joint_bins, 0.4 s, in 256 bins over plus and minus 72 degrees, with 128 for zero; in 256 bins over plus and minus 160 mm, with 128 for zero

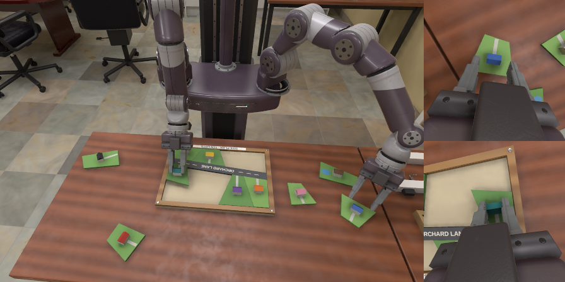R joints -14 -1 54 118 18 -24 -5, 396 -136 53, 54 0 -84, -1 -100 0, 28. L joints 42 24 55 53 34 47 -100, 472 438 58, 34 -24 -91, -57 -82 0, 52. Torso joints 614. Base. Camera 897 24 725, -69 -6 -73, -8 100 -1

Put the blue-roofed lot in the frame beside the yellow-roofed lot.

128 130 131 126 126 124 130 0 126 135 129 124 131 124 126 32 128 128 128 128
